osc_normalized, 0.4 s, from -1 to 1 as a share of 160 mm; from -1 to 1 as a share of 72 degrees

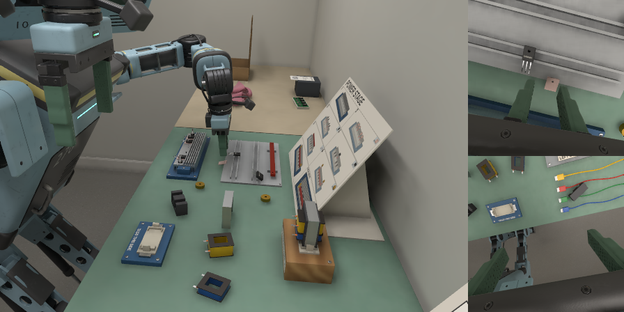R 339 -382 344, 0 0 -100, 0 -100 0, 110. L 472 190 48, 10 8 -99, 1 -100 -8, 32. Base. Camera 557 -830 523, -5 90 -44, 100 7 5

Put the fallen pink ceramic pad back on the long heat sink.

[0.000, 0.000, 0.000, 0.000, 0.000, 0.000, -1.00, -0.051, -0.061, -0.066, 0.016, -0.023, 0.005, 0.41, 0.000, 0.000, 0.000]
